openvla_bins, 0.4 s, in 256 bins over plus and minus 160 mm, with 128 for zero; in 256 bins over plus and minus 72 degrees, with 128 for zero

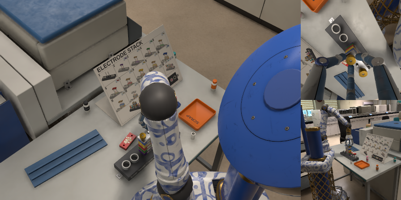R 12 103 1352, 0 64 76, -38 71 -59, 28, tips 0 -22 147, 19 11 147, -19 11 147. Base. Camera 2111, 0 -64 -77

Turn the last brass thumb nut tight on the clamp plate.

128 128 128 128 126 126 12 128 134 125 122 125 125 135 125 125 128 128 128
